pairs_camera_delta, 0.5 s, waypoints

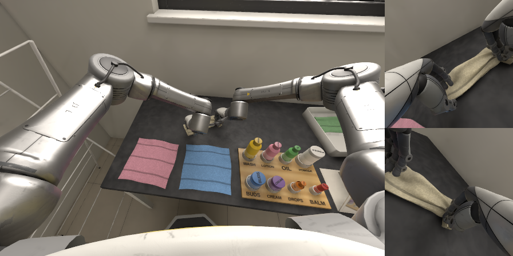R 158 -25 857, 1 61 79, -33 -74 58, 0, tips 19 53 131, 24 60 136, 6 62 136, -11 55 132. L 7 12 799, -2 57 82, 32 78 -54, 34, tips 15 -26 134, 25 -75 135, 6 -76 135, -11 -76 131. Base. Head -4 52. Camera 693, 0 -61 -79

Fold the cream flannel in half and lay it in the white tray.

R: position x=+0 y=+0 z=+1 rotation rx=-0.3 ry=+0.3 rz=-0.1 thumb thumb_x=+2 thumb_y=+23 thumb_z=-12 index index_x=-2 index_y=-20 index_z=-10 middle middle_x=+0 middle_y=-11 middle_z=-6 ring ring_x=+0 ring_y=+0 ring_z=+0 | L: position x=-2 y=-2 z=+10 grip=+4 thumb thumb_x=+0 thumb_y=+2 thumb_z=+0 index index_x=+0 index_y=-2 index_z=+0 middle middle_x=+0 middle_y=-2 middle_z=+0 ring ring_x=+0 ring_y=-2 ring_z=+0 | base forward=+0 left=+1 turn_left=+0.0
